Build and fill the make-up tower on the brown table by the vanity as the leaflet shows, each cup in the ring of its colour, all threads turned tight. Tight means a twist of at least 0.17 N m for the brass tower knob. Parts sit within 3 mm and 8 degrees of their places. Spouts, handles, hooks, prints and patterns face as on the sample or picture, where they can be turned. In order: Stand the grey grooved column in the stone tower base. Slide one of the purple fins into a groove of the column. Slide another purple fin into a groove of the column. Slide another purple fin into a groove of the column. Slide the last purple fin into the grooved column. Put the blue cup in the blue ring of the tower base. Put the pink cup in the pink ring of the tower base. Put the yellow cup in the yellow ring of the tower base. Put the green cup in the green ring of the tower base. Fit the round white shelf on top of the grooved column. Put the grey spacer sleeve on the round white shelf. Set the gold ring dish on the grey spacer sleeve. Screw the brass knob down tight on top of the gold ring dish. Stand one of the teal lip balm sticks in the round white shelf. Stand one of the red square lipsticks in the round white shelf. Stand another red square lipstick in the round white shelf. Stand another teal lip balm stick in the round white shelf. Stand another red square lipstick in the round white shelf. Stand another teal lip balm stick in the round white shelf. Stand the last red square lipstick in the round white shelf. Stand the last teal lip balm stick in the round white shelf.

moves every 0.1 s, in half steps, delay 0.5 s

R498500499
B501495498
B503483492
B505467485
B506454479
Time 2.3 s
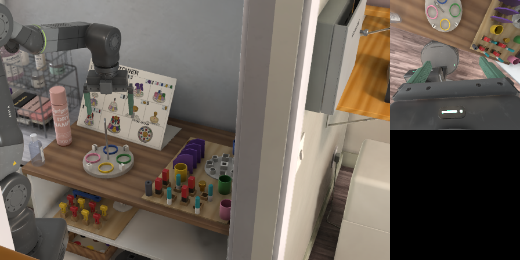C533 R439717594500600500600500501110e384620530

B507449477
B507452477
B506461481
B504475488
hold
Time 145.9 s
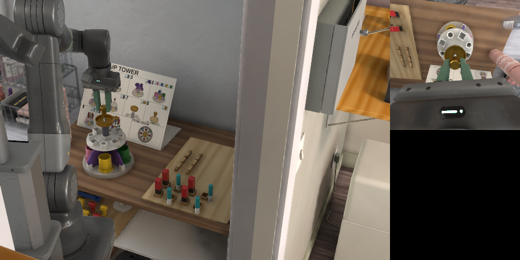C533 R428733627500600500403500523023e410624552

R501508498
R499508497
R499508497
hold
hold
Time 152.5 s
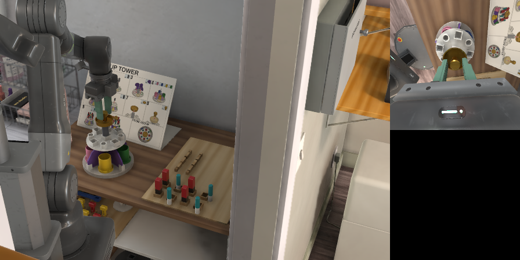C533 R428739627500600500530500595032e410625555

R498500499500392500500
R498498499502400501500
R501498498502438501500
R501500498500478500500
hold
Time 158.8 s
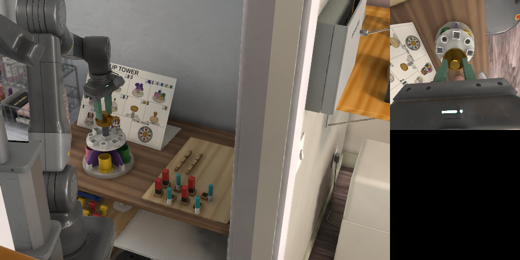C533 R428739627500600500451500413032e410625555

R499498497500392500500
R499498497500390500500
R501500498500390500500
R501500498500392500500
R500498500500392500500
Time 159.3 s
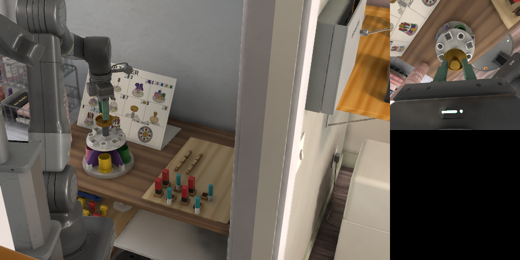C533 R428739627500600500551500414032e410625555

R500498500500392500500
R501500498500392500500
R499500497502390501500
R499498497502390501500
R501498498500392500500
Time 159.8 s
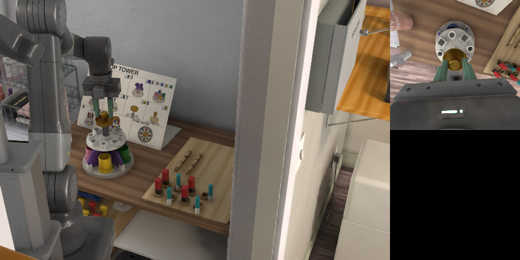C533 R428739627499600500600501501032e410625555

R500500500500392500500
R500500500500392500500
R501498498502392501500
R499498497502390501500
R499498497500390500500
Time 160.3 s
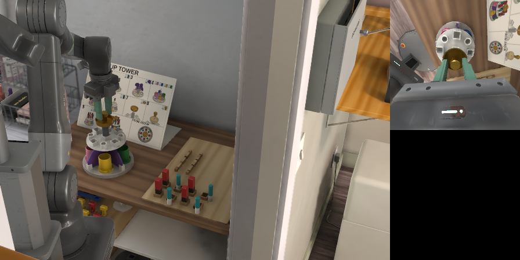C533 R428739627499600500549500587032e410625555

R500500500500392500500
R500500500502392501500
R501498498502400501500
R501498498500438500500
R501500498500478500500
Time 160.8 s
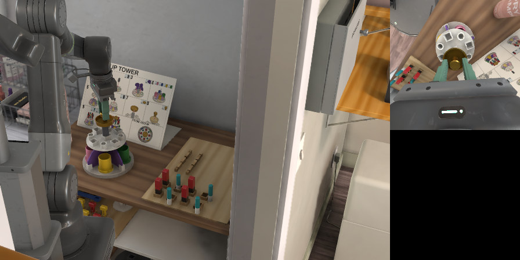C533 R428739627499600500449500586032e410625555

hold
R499498497500500500483
hold
hold
hold
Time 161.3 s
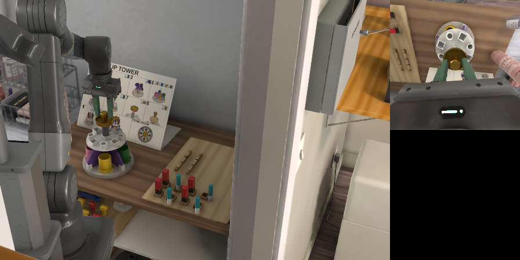C533 R428739627500600500403500523032e410625555

hold
hold
R500500500500504500500
R500500500500516500500
R500502500501534498500
R500502500501566498500
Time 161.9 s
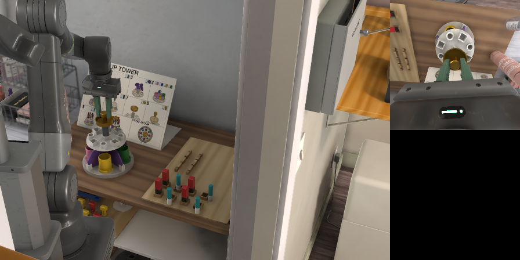C533 R428739627500600500403500523023e410625555

R501502498500594500500
R501502498500604500500
R501502498501606498500
R501502498500606500500
R501502498498606499500
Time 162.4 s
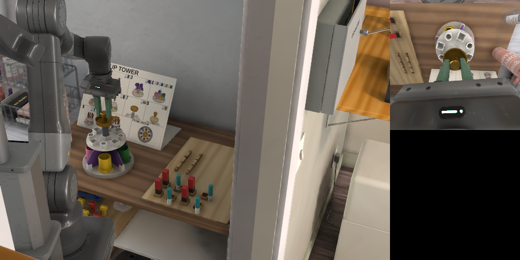C533 R428739627500600500407500536023e410625555

R501502498498608499500
R501502498498608499500
R501502498498606499500
R501502498498606499500
R501502498498608499500
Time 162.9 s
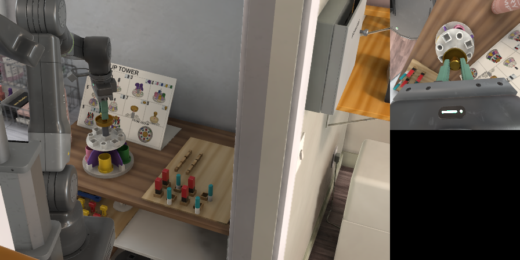C533 R428739627499600500476500597023e410625555

R501502498498608499500
R501502498499606502500
R501502498499606502500
R501502498499608502500
R499502497499608502500
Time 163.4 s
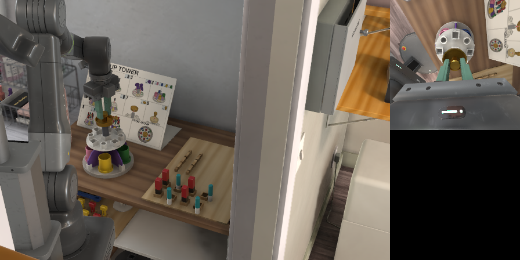C533 R428739627500600500570500571023e410625555

R499502497499606502500
R499500497499606502500
R499500497499606502500
R499500497499606502500
R499500497499606502500
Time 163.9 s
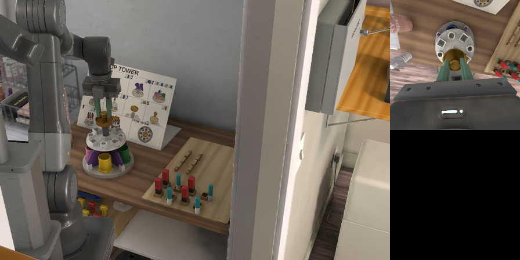C533 R428739627500600500594500467023e410625555

R499500497500606500500
R499500497500606500500
R501500498500606500500
R500500500500606500500
R500500500500608500500
